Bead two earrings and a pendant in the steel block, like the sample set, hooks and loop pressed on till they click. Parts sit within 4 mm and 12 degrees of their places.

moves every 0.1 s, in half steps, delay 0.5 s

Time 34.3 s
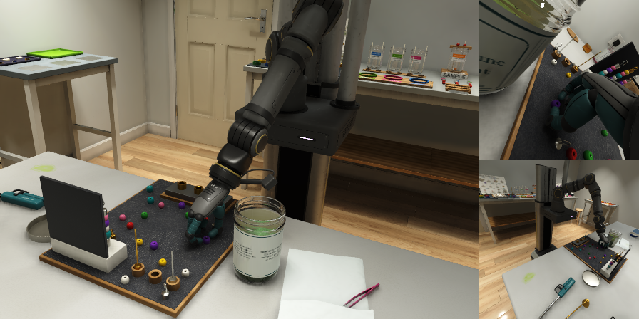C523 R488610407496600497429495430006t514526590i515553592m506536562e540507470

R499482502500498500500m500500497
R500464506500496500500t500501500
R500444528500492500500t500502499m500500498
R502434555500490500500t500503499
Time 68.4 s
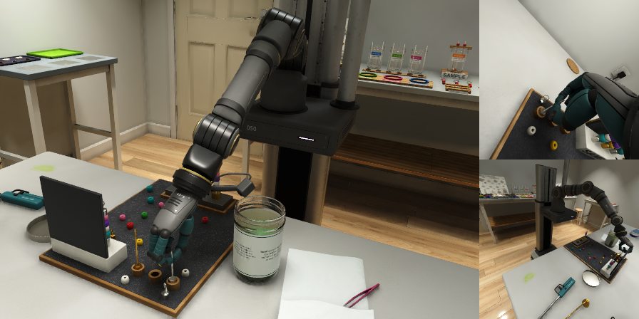C523 R477598376493599490443488419000t514532591i516544592m506537562e521518467

R500478500
R499462502t501501500
R499456508
R496466520
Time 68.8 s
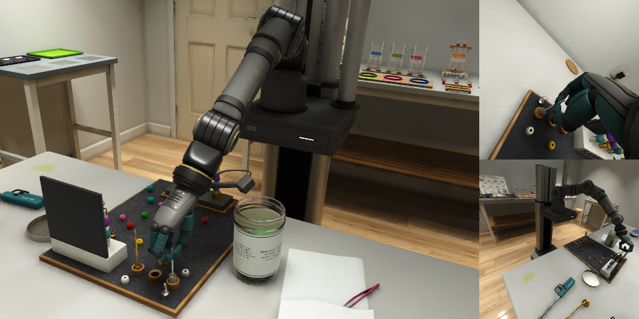C523 R477597376493599490443488419000t514532590i516544592m506537560e522518467

R495478541
R493488562
R490494586
R490494603
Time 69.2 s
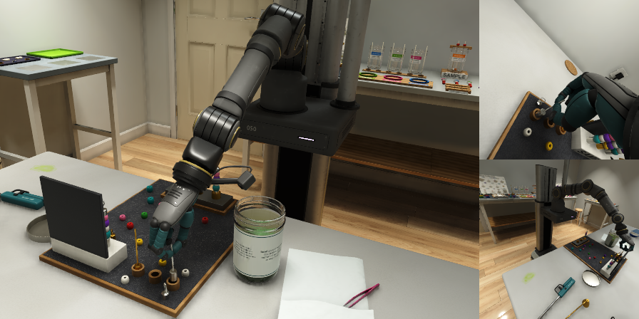C523 R477593376493599490443488419000t514532590i516544592m506537559e522514468

R487494617
R488492624
R488494626
R489492627
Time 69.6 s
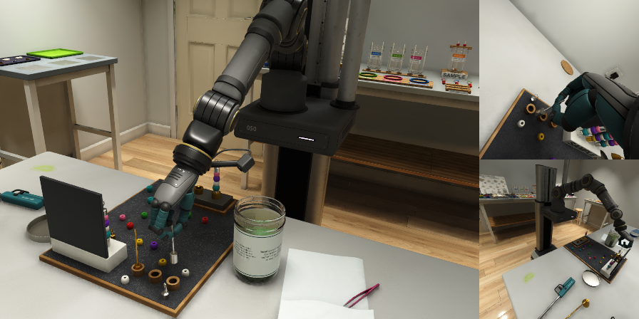C523 R476589383493599490443488419000t515532590i516544592m506537559e523504472

R488492626
R487492628
R488494626
R489494622
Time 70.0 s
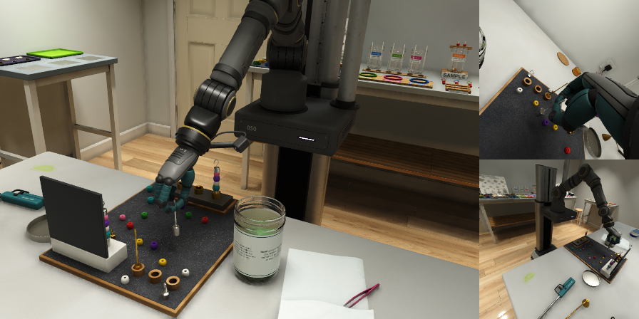C523 R474588404493599490443488419000t515532590i516544592m506537559e522491482

R488494613e494468560
R489496601
R491506578
R495518558
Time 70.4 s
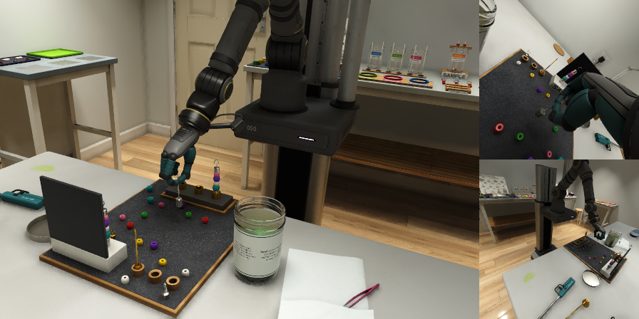C523 R472587426493599490443487419000t515532590i516544592m506537559e519482494

R495518535
R497510518
hold
R499500502
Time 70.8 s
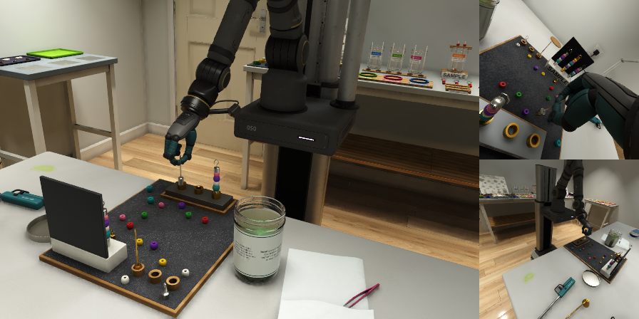C523 R470586446493599490443488419000t515532590i516544592m506537559e517477504

hold
hold
R498502499
R497506497
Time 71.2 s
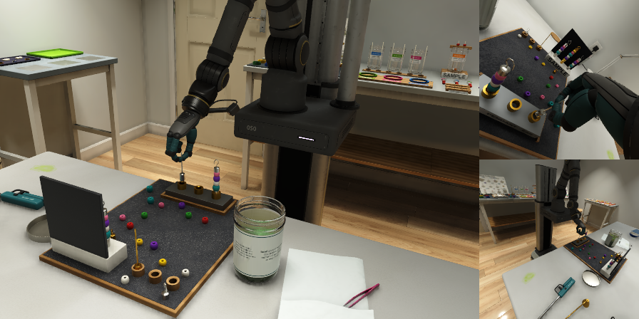C523 R470588452493599490443488419000t515532590i516544592m506537559e516477504

R497512497
R499516497t500501499
R498520499t500501500i500499500
R498522499t500499500i500501500
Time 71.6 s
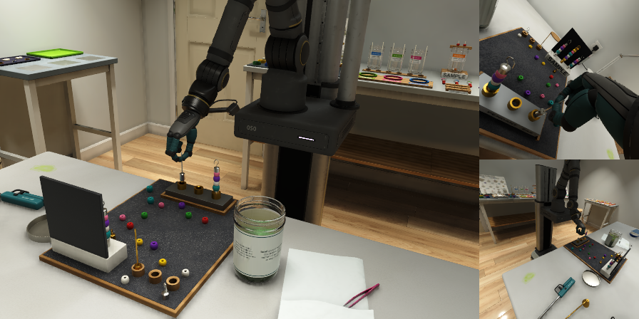C523 R470588452493599490443488419000t515532590i516544592m506537559e516477504

R498518499t500498500
Rt500498500i500502500
Rt500497500i499503500
Rt500495500i499508500m500500501
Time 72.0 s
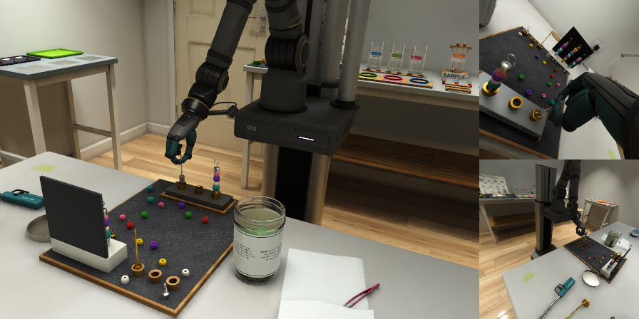C523 R470591452493599490443488419000t515532590i516544592m506537559e515479502

Rt500497500m500500502
R500498500
R500482500m499500502
R497466501503500499500
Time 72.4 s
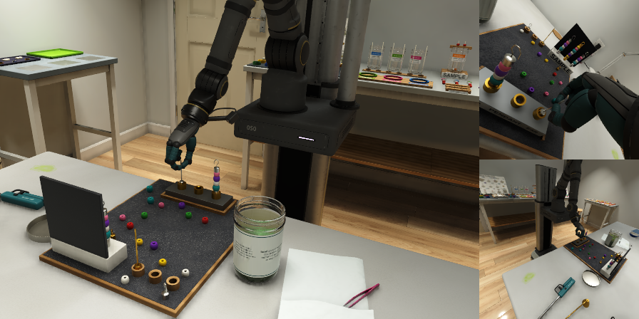C523 R469593452493599490443488419000t515530591i516545592m506537559e514480500

R472478506503500497500t499494501i499505499
R437506512506500496500
R411538515506502496500t500496500
R404552516506502496500
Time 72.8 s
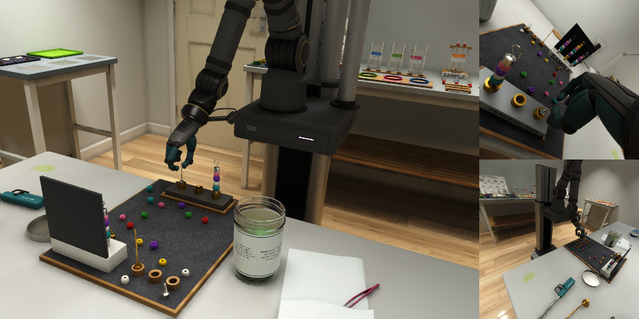C523 R469593452493599490443488419005t515526591i515552592m506537561e514480500

R423554515506500496500
R451548511
R476532506
hold
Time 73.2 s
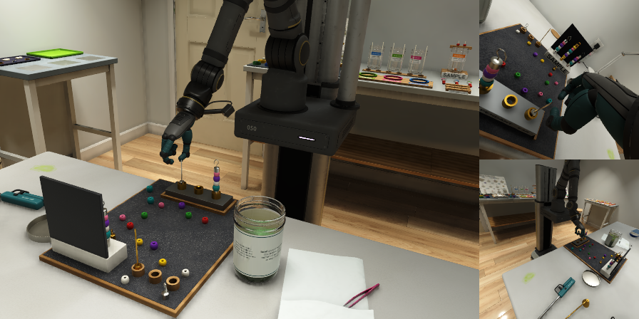C523 R463591453495600493443491419012t514522591i514557591m505537562e509481502

hold
hold
R498514499
R498528499
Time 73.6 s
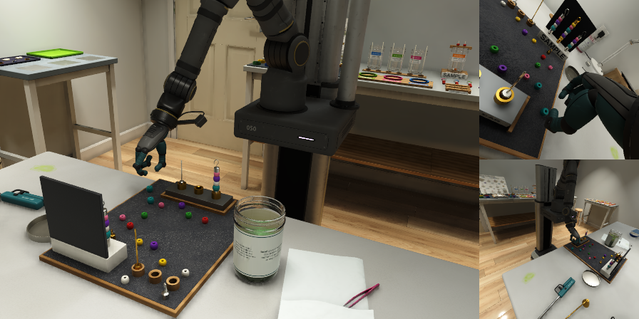C523 R451600456497600496442495418013t514521591i514558591m505537562e499488499

R498540499
R500538500t500503499i500498500
R500534500t500505499i500495500
R500528500t500505500
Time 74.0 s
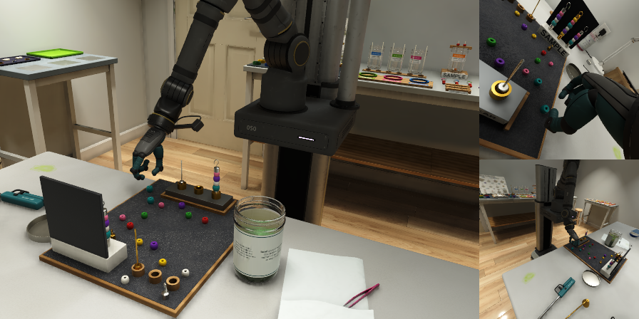C523 R450602456497600496442495418013t514521591i514558591m505537562e499488499

R500518500i500495500
Ri500496500
R500502500t500501500
Rt500498499i500499499
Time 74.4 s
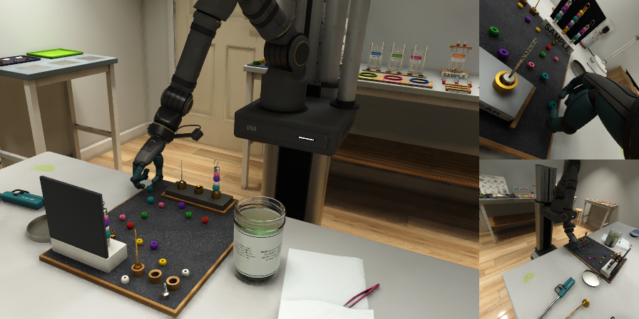C523 R450608456497600496442495418010t514523590i514556591m505537562e497493495

Rt500499499i500498499m500500498
R500498500t500501500i500497499m500500497
R503484499
R509468499m500500497
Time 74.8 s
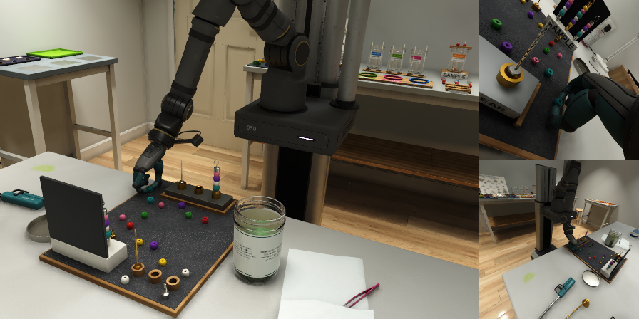C523 R450611456497600496442495418005t514526590i515552592m505537562e496495494

R526446495
R546432492t501503499
R560420489
R566416489
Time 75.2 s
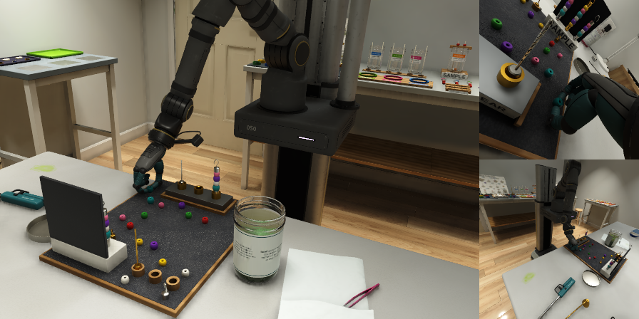C523 R450610456497600496442495418006t514525590i515551591m505537559e496494494

R565418489
R560426489
R544454491
R530482494
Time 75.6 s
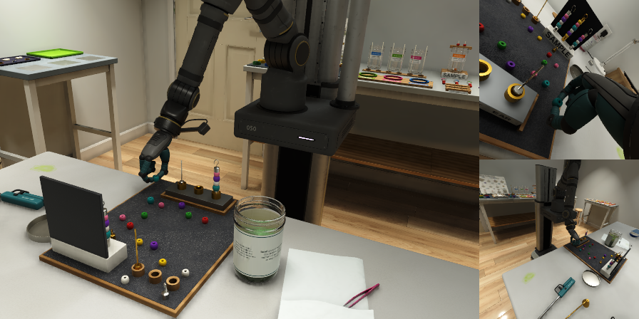C523 R457599455497600496442495418005t515526591i515551591m505537557e504485499

hold
R505502498
hold
hold
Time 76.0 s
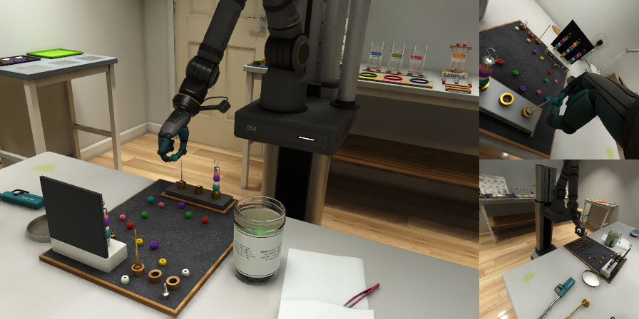C523 R467586453497600496442494418005t515526590i515551592m505537557e515476507

R500508500
R500516500
R500526500
R498534499
R498546499
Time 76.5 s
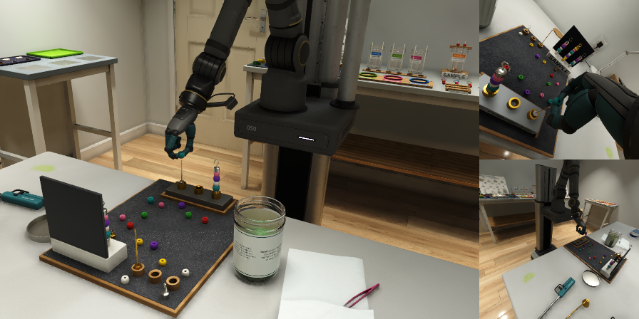C523 R469586452497600496442495418005t515526590i515551592m505537557e516476507

R498554499t500502499
R500552500t500501500i500499500
R500544500t500499500i500501500
R500526500t500498500
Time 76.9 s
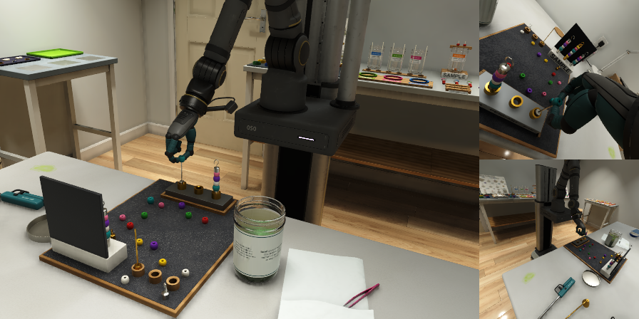C523 R470590452497600496442495418005t515526590i515551592m505537557e515478504

R500512500t500498500i500502500
Rt500497500i500503500
hold
Rt500499500i500503500m500500502
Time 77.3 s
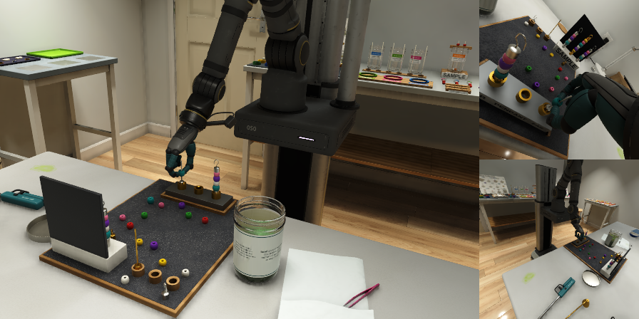C523 R470599452497600496442495418006t515526591i515551592m505537557e511483496

R498496499m500500503
R498480499500496500500m500500504
R499458497500488500500
R502434488498480499500
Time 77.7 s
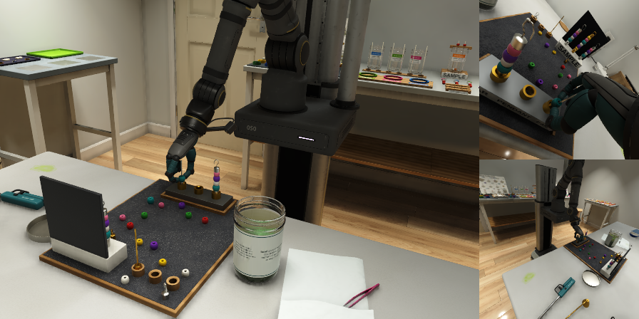C523 R470601452497600496442495418010t515522591i515554592m505537557e511484495

R503426475500472500500m500500501
R507450443500468500500
R512484408500466500500e479514488
R519510385500466500500
R521520375500466500500
